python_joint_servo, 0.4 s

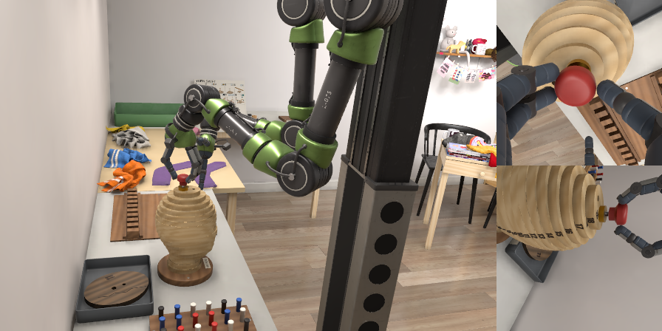R joints 39 -12 111 28 -109 -107, 366 -237 285, 24 90 -36, 9 35 93, 126, tips 0 -103 127, 12 102 129, -12 102 129. L joints -45 7 109 -10 -81 -164, 417 -96 308, -6 3 -100, 88 -46 -7, 33, tips 0 24 144, 12 -25 146, -12 -26 147. Torso joints 835. Base. Camera 414 1035 740, -15 -93 -33, -99 14 7
right.servo_j([0.682, -0.204, 1.929, 0.488, -1.905, -1.869])
right.gripper.move(0.126)
right.move_thumb(0.000, -0.103, 0.127)
right.move_index(0.012, 0.102, 0.129)
right.move_middle(-0.012, 0.102, 0.129)
left.servo_j([-0.790, 0.117, 1.900, -0.177, -1.407, -2.859])
left.gripper.move(0.033)
left.move_thumb(0.000, 0.024, 0.144)
left.move_index(0.012, -0.025, 0.146)
left.move_middle(-0.012, -0.026, 0.147)
torso.move(0.835)
base.move(0.000, 0.000, 0.000)

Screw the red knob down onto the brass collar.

left.servo_j([-0.797, 0.108, 1.907, -0.195, -1.399, -2.837])
left.gripper.move(0.043)
left.move_thumb(0.000, 0.030, 0.145)
left.move_index(0.012, -0.030, 0.146)
left.move_middle(-0.012, -0.029, 0.147)
